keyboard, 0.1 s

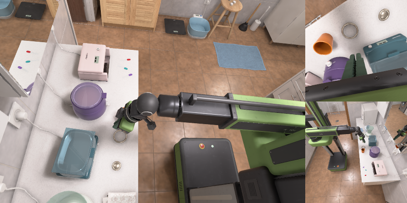R -34 752 280, -39 92 4, -23 -5 -97, 4. Camera 901, 14 87 47, 99 -16 0

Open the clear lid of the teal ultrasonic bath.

> a2 s21 q2 x4
